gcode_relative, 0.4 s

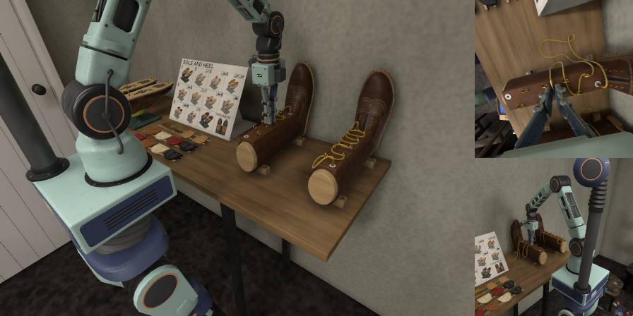R 515 -75 161, 1 0 -100, 100 1 1, 9. Base. Camera -147 -558 534, 60 59 -54, 66 -75 -8

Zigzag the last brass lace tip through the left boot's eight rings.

G91 G1 X-0.1 Y-0.8 Z6.0 A0.0 B0.0 C0.0 S20.8
